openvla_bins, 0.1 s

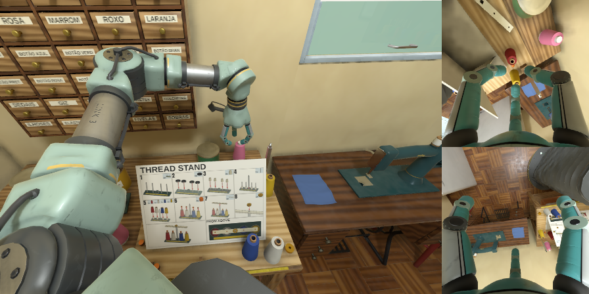R 455 111 68, 0 76 64, -82 -36 43, 142, tips 0 -82 147, 71 41 147, -71 41 147. L 54 -30 673, 3 66 75, -8 -74 66, 37, tips 0 26 146, 23 -13 146, -23 -13 147. Base. Camera 1535, 0 -76 -65

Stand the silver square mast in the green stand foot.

128 128 128 128 128 128 255 128 128 128 128 128 128 128 128 128 146 125 129 128 128 128 67 128 128 128 128 128 128 128 128 128 128 128 128
